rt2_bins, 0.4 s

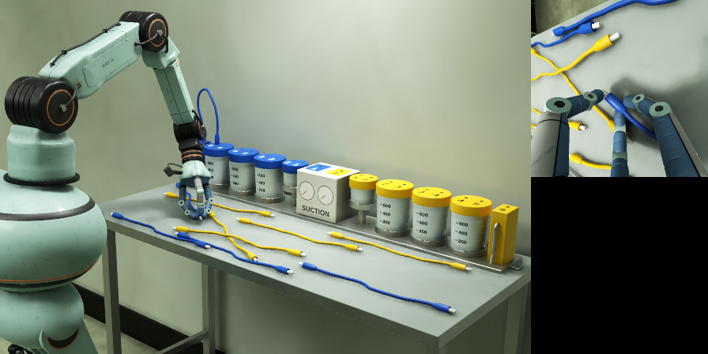R 445 -18 20, -30 -46 -83, 46 70 -55, 26, tips 0 -34 146, 12 8 147, -12 8 147. Base. Camera -908 -1455 676, 72 64 -27, 66 -75 0

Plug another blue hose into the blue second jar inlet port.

0 129 130 129 90 153 125 213 128 128 128 127 127 127 128 126 126 128 128 128
